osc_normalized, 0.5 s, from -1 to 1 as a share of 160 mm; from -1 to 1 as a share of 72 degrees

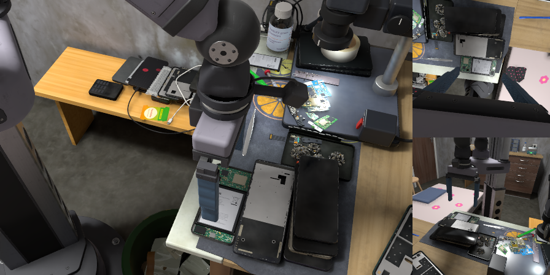R 335 396 103, 1 1 -100, 71 -71 0, 128. Camera 651 209 656, -56 28 -78, 45 89 0

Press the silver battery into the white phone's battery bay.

done
